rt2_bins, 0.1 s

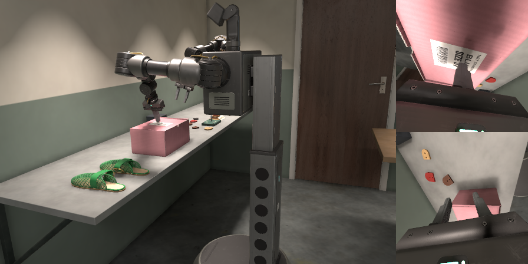R 493 -310 239, 30 9 -95, -95 -3 -31, 50. L 511 -54 163, 1 -38 -93, 100 3 0, 0. Base. Camera -411 1443 522, 40 -88 -24, -91 -40 -3

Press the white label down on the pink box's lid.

0 128 128 128 128 128 128 139 131 128 125 128 128 128 255 128 128 128
